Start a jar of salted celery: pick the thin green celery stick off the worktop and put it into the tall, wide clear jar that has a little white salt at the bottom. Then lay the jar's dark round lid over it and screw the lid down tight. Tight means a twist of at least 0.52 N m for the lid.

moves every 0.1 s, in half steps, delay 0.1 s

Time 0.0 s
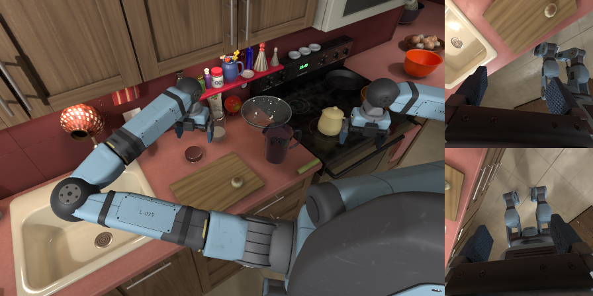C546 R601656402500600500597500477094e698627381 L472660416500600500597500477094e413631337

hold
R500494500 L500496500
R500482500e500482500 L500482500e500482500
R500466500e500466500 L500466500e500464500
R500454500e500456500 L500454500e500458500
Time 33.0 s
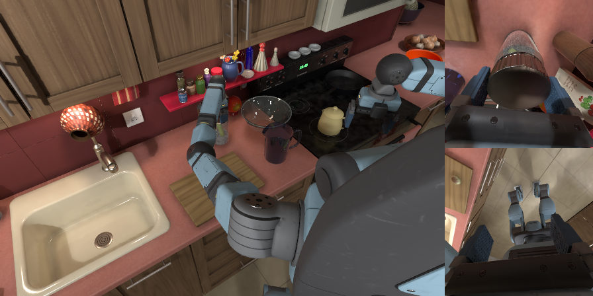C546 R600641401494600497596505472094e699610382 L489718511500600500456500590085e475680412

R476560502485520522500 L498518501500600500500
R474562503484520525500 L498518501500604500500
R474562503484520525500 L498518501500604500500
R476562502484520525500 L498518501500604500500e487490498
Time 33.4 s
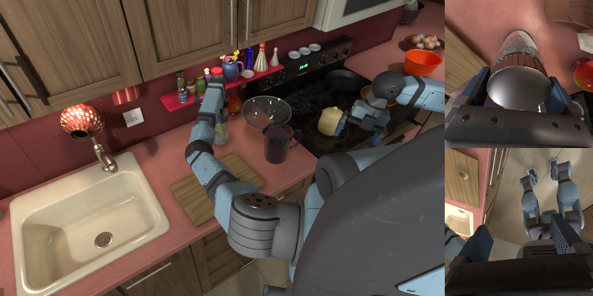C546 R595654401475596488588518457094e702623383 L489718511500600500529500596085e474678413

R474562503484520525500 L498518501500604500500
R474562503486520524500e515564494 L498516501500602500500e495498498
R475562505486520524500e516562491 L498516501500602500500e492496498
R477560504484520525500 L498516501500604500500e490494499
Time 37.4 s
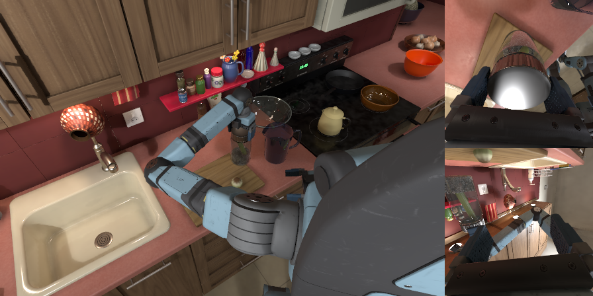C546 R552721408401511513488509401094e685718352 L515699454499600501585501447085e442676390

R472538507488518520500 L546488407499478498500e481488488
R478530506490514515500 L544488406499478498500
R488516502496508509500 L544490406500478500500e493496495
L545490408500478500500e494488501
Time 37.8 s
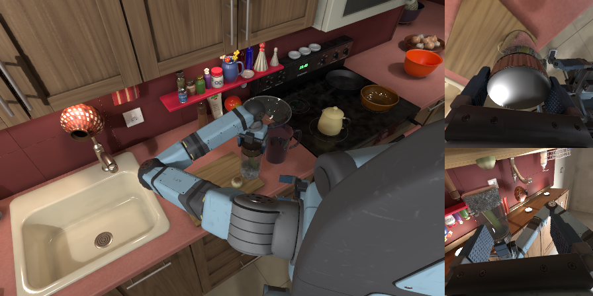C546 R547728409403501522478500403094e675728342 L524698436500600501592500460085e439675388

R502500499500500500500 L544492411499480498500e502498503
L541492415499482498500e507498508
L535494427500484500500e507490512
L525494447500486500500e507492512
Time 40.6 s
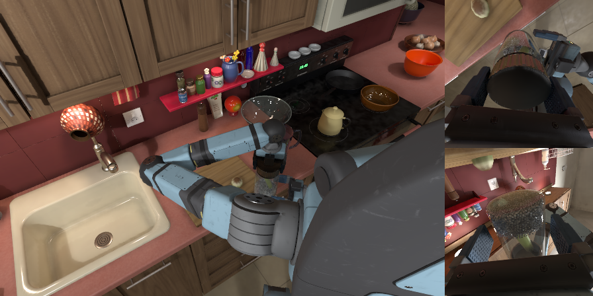C546 R541727410403500523477500403094e669728342 L536697412500600500598500479085e440673390

R472498507
R475500505
R481500504
hold
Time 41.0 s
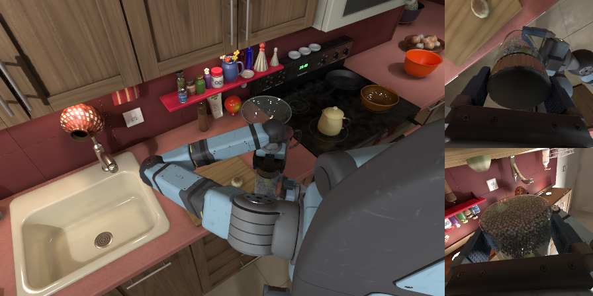C546 R535728412403500523477500403094e663728344 L536697412500600500598500479085e440673390

hold
R502498499500500500460
R500498500500500500460
R500500500500500500460
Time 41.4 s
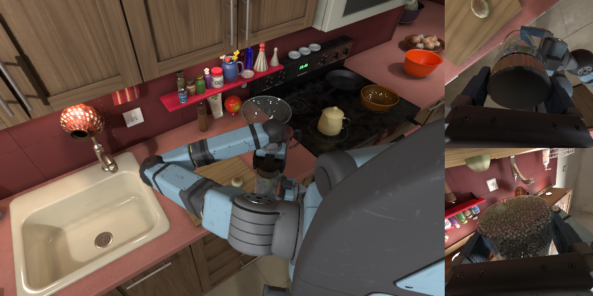C546 R534727412403500523477500403094e662728345 L536697412500600500598500479085e440673390

R500500500500500500460
R500500500500500500490
R502500499500500500490
R502500499500500500490
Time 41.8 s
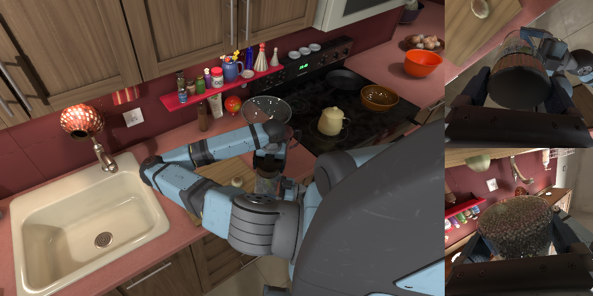C546 R534727412403500523477500403091e661728345 L536697412500600501598500479085e440673390

hold
hold
hold
hold
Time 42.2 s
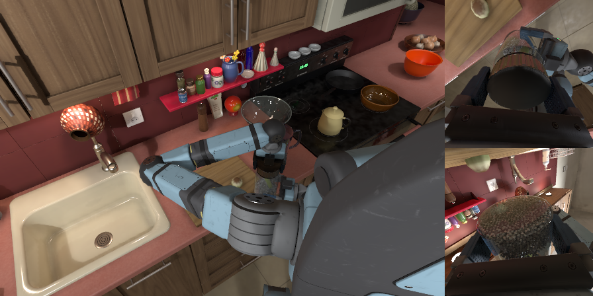C546 R534728412403500523477500403091e662728345 L536697412500600501598500479085e440673390

hold
hold
hold
hold
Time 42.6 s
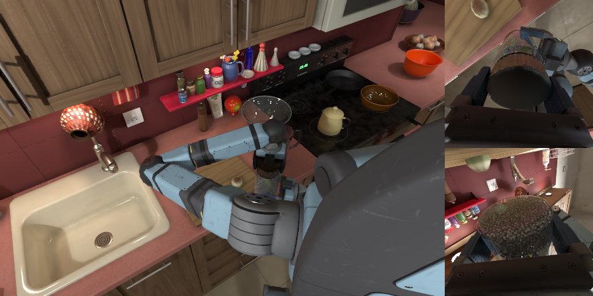C546 R534728412403500523477500403091e662728345 L536697412500600501598500479085e440673390

hold
hold
hold
hold
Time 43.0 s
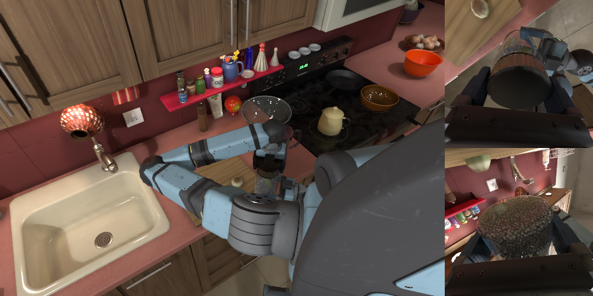C546 R534728412403500523477500403091e662728345 L536697412500600501598500479085e440673390

hold
hold
hold
hold
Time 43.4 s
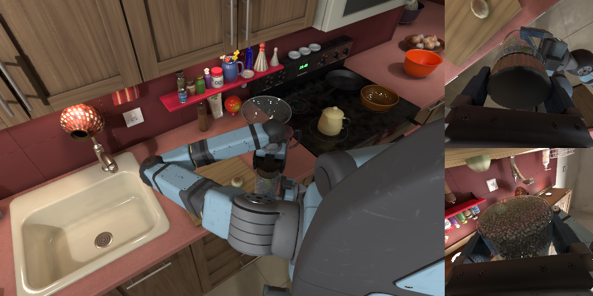C546 R534728412403500523477500403091e662728345 L536697412500600501598500479085e440673390

hold
hold
hold
hold
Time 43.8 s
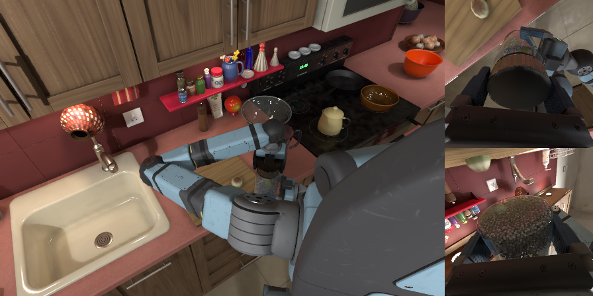C546 R534728412403500523477500403091e662728345 L536697412500600501598500479085e440673390

hold
hold
hold
hold
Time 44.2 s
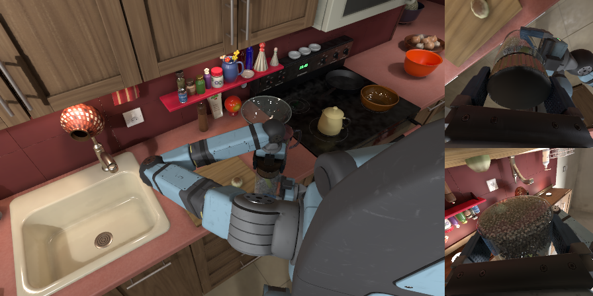C546 R534728412403500523477500403091e662728345 L536697412500600501598500479085e440673390

hold
hold
hold
hold
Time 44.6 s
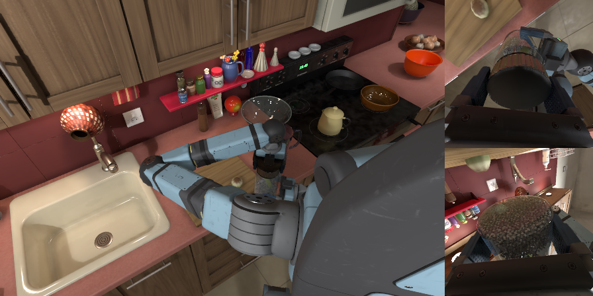C546 R534728412403500523477500403091e662728345 L536697412500600501598500479085e440673390

hold
hold
hold
hold
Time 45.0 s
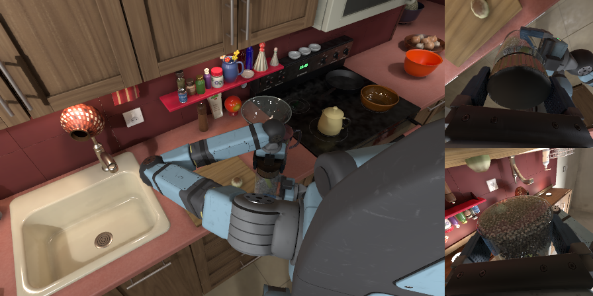C546 R534728412403500523477500403091e662728345 L536697412500600501598500479085e440673390

hold
hold
hold
hold
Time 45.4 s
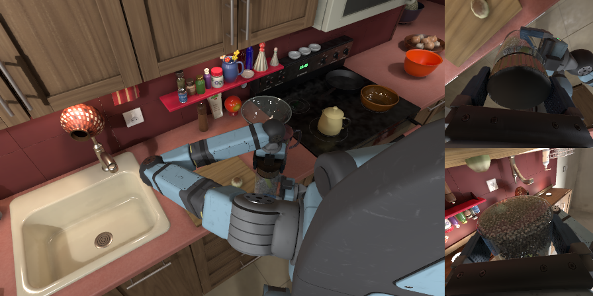C546 R534728412403500523477500403091e662728345 L536697412500600501598500479085e440673390

L500494500500536500500
L500494500500574500500
L499494498500588500500
L501494497500588500500
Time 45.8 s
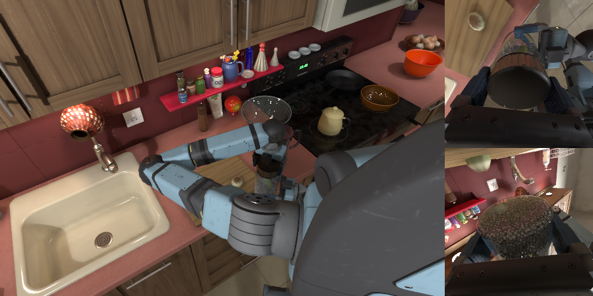C546 R534728412403501523477500403091e662728345 L536697412500600500584500445085e440672390

L502494499500588500500
L502494499500584500500
L500494500500562500500
L499494498500542500500
